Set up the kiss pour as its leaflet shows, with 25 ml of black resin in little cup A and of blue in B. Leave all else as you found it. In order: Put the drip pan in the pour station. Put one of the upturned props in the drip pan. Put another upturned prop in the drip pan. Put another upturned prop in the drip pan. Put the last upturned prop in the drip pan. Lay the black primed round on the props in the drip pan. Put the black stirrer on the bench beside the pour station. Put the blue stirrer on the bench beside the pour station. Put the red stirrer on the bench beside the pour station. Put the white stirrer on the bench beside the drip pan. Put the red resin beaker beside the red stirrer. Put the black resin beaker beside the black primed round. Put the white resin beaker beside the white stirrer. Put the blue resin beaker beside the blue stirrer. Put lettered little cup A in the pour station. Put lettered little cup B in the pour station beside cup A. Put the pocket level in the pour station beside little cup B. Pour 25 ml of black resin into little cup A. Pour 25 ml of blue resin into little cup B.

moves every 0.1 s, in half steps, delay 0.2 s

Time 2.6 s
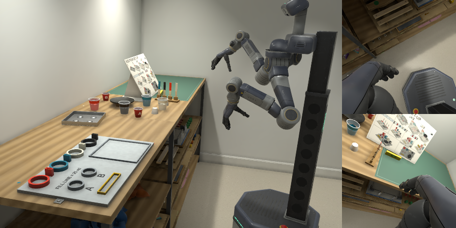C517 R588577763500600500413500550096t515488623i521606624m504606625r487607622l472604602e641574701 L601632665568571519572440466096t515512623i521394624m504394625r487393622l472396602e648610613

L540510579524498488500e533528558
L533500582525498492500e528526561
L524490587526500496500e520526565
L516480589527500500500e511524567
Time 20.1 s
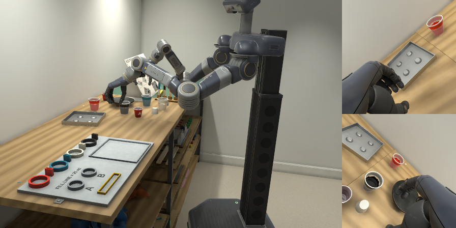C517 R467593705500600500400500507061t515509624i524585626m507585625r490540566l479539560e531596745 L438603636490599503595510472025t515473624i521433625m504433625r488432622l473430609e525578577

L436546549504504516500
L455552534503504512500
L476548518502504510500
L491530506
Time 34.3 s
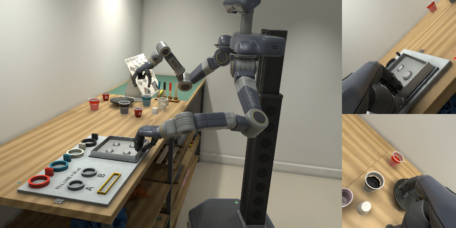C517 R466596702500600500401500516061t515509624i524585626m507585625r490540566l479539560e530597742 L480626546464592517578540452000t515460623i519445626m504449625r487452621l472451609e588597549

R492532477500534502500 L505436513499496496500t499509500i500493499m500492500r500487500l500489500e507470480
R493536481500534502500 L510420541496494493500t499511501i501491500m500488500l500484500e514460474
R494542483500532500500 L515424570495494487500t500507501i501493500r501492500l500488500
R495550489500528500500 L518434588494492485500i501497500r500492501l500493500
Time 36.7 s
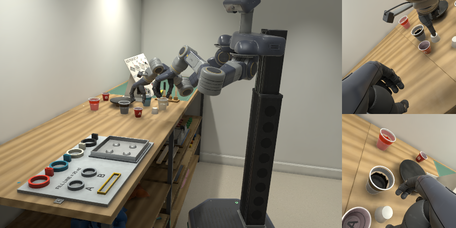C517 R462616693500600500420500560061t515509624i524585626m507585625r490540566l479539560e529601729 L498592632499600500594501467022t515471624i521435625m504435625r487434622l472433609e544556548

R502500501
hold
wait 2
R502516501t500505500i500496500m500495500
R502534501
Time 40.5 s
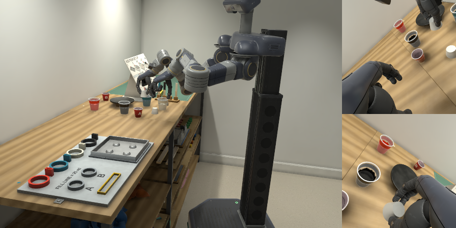C517 R470604705499600500408499539026t515523624i524565625m506565625r490542556l478541551e535602741 L495597648499600500595501469060t515488624i523413625m506412625r490460566l479461559e529557562

R558456584500468500500e545498557 L483522597r500500501e455502600
R561464586500470500500e559488572 L483524597500496502500e465508599
R560470584500474500500e572476581 L483526597500494500500e475512599
R553482573500478500500e576474572 L484534593500494500500m500499500e482516595
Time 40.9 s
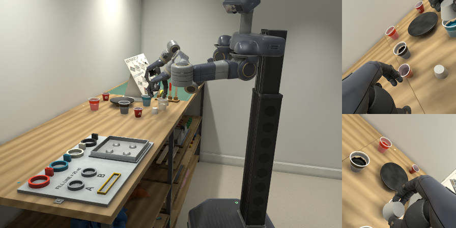C517 R484592726499600500401499512026t515523624i524565625m506565625r490542556l478541551e547601758 L490603673500600499596500472056t515488624i523416625m506417625r490460566l478461560e515558589

R541490556500484498500e565480554 L485542582502494501500e492520584
R523496527500492498500e535488526 L489548556502496501500e499524560
L493546531e502524534
L496528509502498500500e502514516
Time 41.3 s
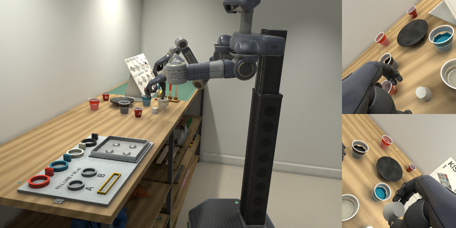C517 R493589740499600500400499498026t515523624i524565625m506565625r490542556l478541551e559597769 L487610691500600499597500476059t515490624i523416625m506416625r490460566l478461560e513560605

R501498496
hold
L504498499
hold
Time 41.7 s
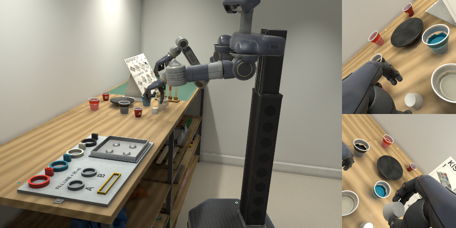C517 R494588740500600500400500497026t515523624i524565625m506565625r490542556l478541551e561597770 L485616695500600500598500478059t515490624i523416625m506416625r490460566l478461560e513563610

hold
R501498496 L503500495
R503498495 L502500493
hold
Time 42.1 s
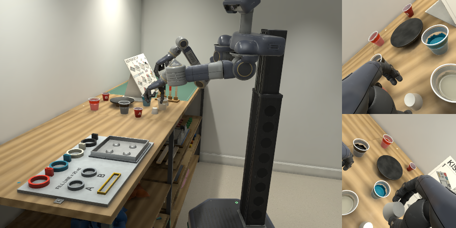C517 R494588741500600500400500497026t515523624i524565625m506565625r490542556l478541551e560597770 L485616695500600500597500478059t515490624i523416625m506416625r490460566l478461560e513563609

R503498497
hold
Lt500498500i500501500m500501500
L501516498t500494500i500505500m500505500
L500542498
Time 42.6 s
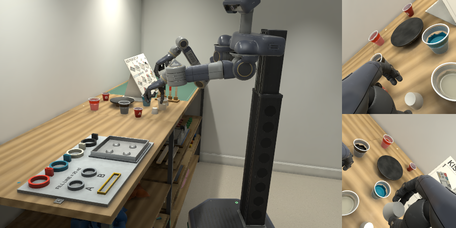C517 R494588740500600500400500497026t515523624i524565625m506565625r490542556l478541551e560597770 L485617695500600500597500478059t515490624i523416625m506416625r490460566l478461560e513563609

L500556498t500495500i500505500m500505500
L502552500t500496500i500505500m500505500
L502536500t500497500i500505500m500505500e503514503
L504514499500500502500t500497500i500505500m500505500
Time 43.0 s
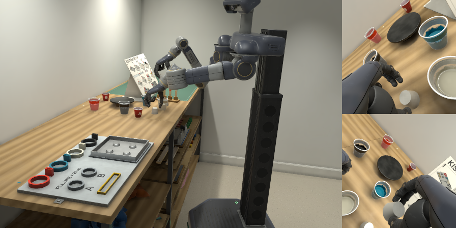C517 R494588740500600500400500497026t515523624i524565625m506565625r490542556l478541551e560597770 L485624695500600500597500478049t515485624i523420625m506420625r490460566l478461560e514568609

L503500497t500497500i500505500m500505500
Lt500496500i500505500m500505500
Lt500496500i500505500m500505500
Lt500496500i500505500m500505500
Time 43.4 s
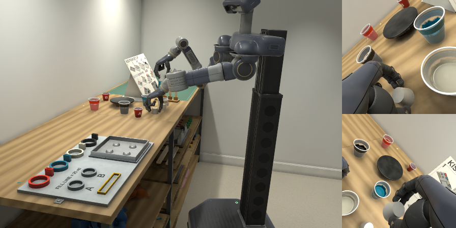C517 R494588740500600500400500497026t515523624i524565625m506565625r490542556l478541551e560597770 L485629695500600500598500478039t515481624i523427625m506427625r490460566l478461560e514570610

Lt500496500i500505500m500505500
Lt500496500i500505500m500505500
Lt500499500i500501500m500501500
Lt500494499i500502499m500501499r500500499l501500499
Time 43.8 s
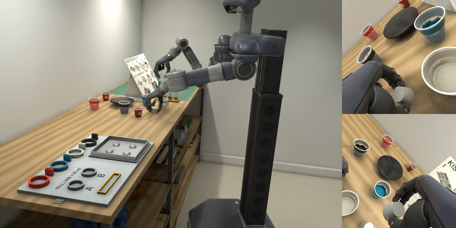C517 R494588740500600500400500497026t515523624i524565625m506565625r490542556l478541551e560597770 L485629695500600500597500478030t515478624i523432626m506432625r490460566l478461560e514570610

Lt501490498i500504499m500503499r500500497l501500497
L500488498t501488497i499505498m500505498
L497468497r500500497
L490446486500502500500t501488498i499507499m500507498r500500497l501499497
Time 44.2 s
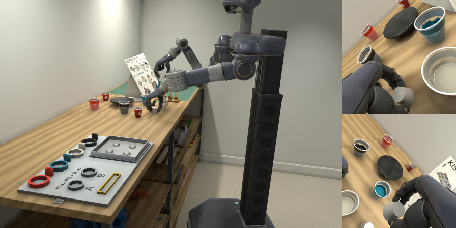C517 R494588740500600500400500497026t515523624i524565625m506565625r490542556l478541551e560597770 L485629695500600500597500478029t515477624i524433625m506432625r490460565l479461559e514569610

L482428469500504500500t501489498i499507499r500500497e494464468
L474422453500506500500r500500497e496460451
L469428442500506500500r500500497l500500498e500462442
L463436433500506500500
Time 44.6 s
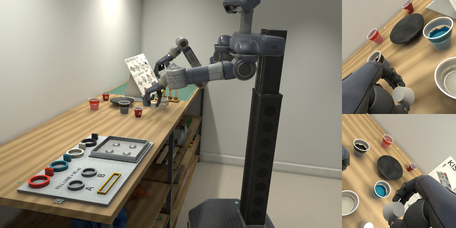C517 R494588740500600500400500497026t515523624i524565625m506565625r490542556l478541551e560597770 L483618692500600500597500476028t515477624i524434626m507433625r490460561l479460555e513565606

L459442428500506500500r500499497l500500498
L459450426500506500500
L456456424500506500500e516480440
L453460421500506500500r499499499l500499499e520482439
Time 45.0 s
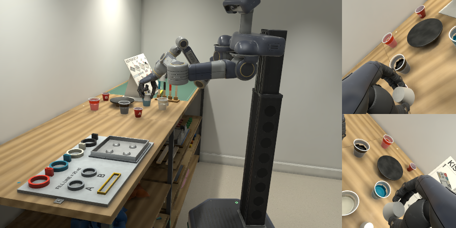C517 R494588740500600500400500497026t515523624i524565625m506565625r490542556l478541551e560597770 L474604678500600500596500472028t515477624i524434626m507433625r490460559l479460553e514558592

L453462419500506500500e520488448
L452468417500506500500e521492452
L452472417500506500500t501488498r500499499l500499499
L452476417500504500500
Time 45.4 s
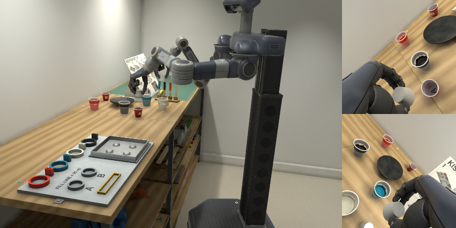C517 R494588740500600500400500497026t515523624i524565625m506565625r490542556l478541551e560597770 L463594659500600500594500467028t515477624i524434626m507433625r490459557l479459552e520554576

L452480417500504500500
L458486424500504500500
L466492436e510498483
L478496460500502502500
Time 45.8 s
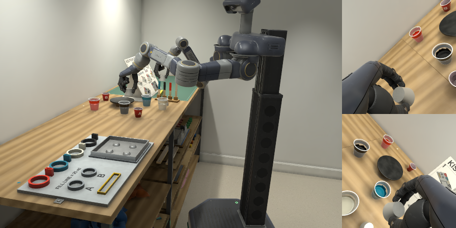C517 R494588740500600500400500497026t515523624i524565625m506565625r490542556l478541551e560597770 L453590643500600500593500464028t515477624i523434626m507434625r490458556l478458551e523554570

L492498484
hold
hold
hold
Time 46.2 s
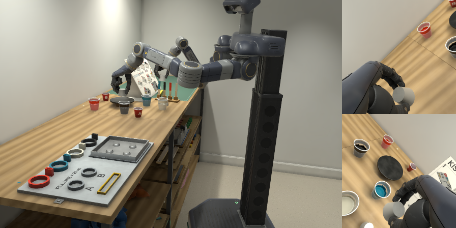C517 R494588740500600500400500497026t515523624i524565625m506565625r490542556l478541551e560597770 L447589634500600500593501462028t515477625i523434626m507434625r490458556l478458551e525554567

hold
B502504506
B505514521
B509525539
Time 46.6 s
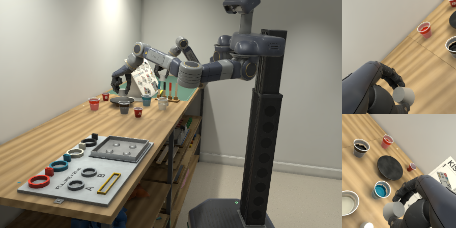C517 R494588740500600500400500497026t515523624i524565625m506565625r490542556l478541551e560597770 L447589634499600500593501462028t515477625i523434626m507434625r490458556l478458551e525554567

B512532550
B512532549
B509525537
B505513519
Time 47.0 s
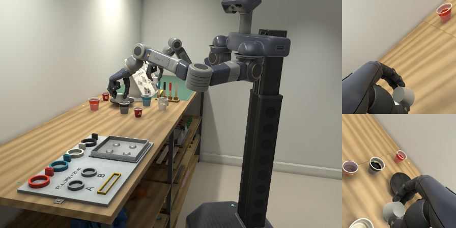C517 R480588709500600500401500483026t515523624i524565625m506565625r490542556l478541551e541597749 L448590597500600500597500476028t515477625i523434626m507434625r490458556l478458551e535555544

B504507512
B508513523
B514523540
B517530550
